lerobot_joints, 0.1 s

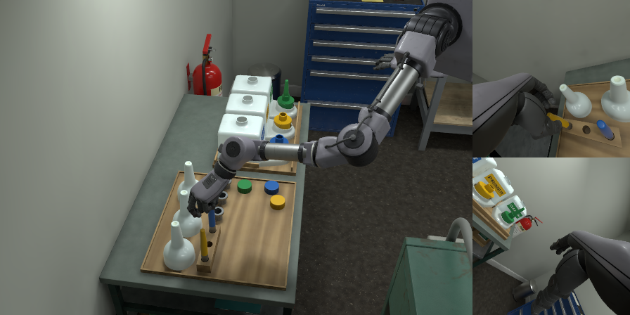R joints -47 33 135 137 30 -135, 309 -300 235, 56 -32 -77, 83 26 49, 96, tips 15 -12 123, 26 105 124, 5 106 125, -16 106 122, -40 102 103. L joints -3 53 72 20 -57 67, 389 745 223, 0 2 -100, -38 -92 -2, 33, tips 15 -23 124, 23 -70 125, 5 -71 125, -11 -40 66, -27 -38 59. Torso joints 695. Base. Camera -324 1445 1234, 50 -59 -63, -77 -63 -1
{"right_j1.pos": -47.4, "right_j2.pos": 32.5, "right_j3.pos": 135.2, "right_j4.pos": 137.3, "right_j5.pos": 30.2, "right_j6.pos": -135.0, "right_grip.pos": 100, "right_thumb_x.pos": 15.0, "right_thumb_y.pos": -12.1, "right_thumb_z.pos": 123.1, "right_index_x.pos": 25.9, "right_index_y.pos": 105.4, "right_index_z.pos": 124.4, "right_middle_x.pos": 5.0, "right_middle_y.pos": 106.4, "right_middle_z.pos": 125.3, "right_ring_x.pos": -16.1, "right_ring_y.pos": 106.2, "right_ring_z.pos": 121.7, "right_little_x.pos": -39.7, "right_little_y.pos": 102.0, "right_little_z.pos": 103.2, "left_j1.pos": -3.0, "left_j2.pos": 53.3, "left_j3.pos": 71.7, "left_j4.pos": 19.8, "left_j5.pos": -56.6, "left_j6.pos": 67.2, "left_grip.pos": 34, "left_thumb_x.pos": 14.7, "left_thumb_y.pos": -22.9, "left_thumb_z.pos": 124.2, "left_index_x.pos": 22.6, "left_index_y.pos": -70.5, "left_index_z.pos": 125.2, "left_middle_x.pos": 5.0, "left_middle_y.pos": -71.2, "left_middle_z.pos": 125.1, "left_ring_x.pos": -11.3, "left_ring_y.pos": -40.0, "left_ring_z.pos": 66.0, "left_little_x.pos": -27.0, "left_little_y.pos": -37.6, "left_little_z.pos": 59.4, "t1.pos": 694.8, "forward.pos": 0.0, "left.pos": 0.0, "turn_left.pos": 0.0}

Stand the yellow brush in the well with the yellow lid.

{"right_j1.pos": -47.4, "right_j2.pos": 32.5, "right_j3.pos": 135.2, "right_j4.pos": 137.2, "right_j5.pos": 30.2, "right_j6.pos": -135.1, "right_grip.pos": 100, "right_thumb_x.pos": 15.0, "right_thumb_y.pos": -12.0, "right_thumb_z.pos": 123.1, "right_index_x.pos": 25.9, "right_index_y.pos": 105.4, "right_index_z.pos": 124.4, "right_middle_x.pos": 5.0, "right_middle_y.pos": 106.3, "right_middle_z.pos": 125.3, "right_ring_x.pos": -16.1, "right_ring_y.pos": 106.2, "right_ring_z.pos": 121.8, "right_little_x.pos": -39.7, "right_little_y.pos": 102.0, "right_little_z.pos": 103.2, "left_j1.pos": -3.1, "left_j2.pos": 55.4, "left_j3.pos": 66.2, "left_j4.pos": 25.1, "left_j5.pos": -50.9, "left_j6.pos": 61.7, "left_grip.pos": 34, "left_thumb_x.pos": 14.8, "left_thumb_y.pos": -22.9, "left_thumb_z.pos": 124.2, "left_index_x.pos": 22.4, "left_index_y.pos": -70.5, "left_index_z.pos": 125.1, "left_middle_x.pos": 5.0, "left_middle_y.pos": -71.2, "left_middle_z.pos": 125.1, "left_ring_x.pos": -11.3, "left_ring_y.pos": -40.0, "left_ring_z.pos": 66.1, "left_little_x.pos": -27.1, "left_little_y.pos": -37.6, "left_little_z.pos": 59.5, "t1.pos": 694.8, "forward.pos": 0.0, "left.pos": -0.2, "turn_left.pos": 0.0}
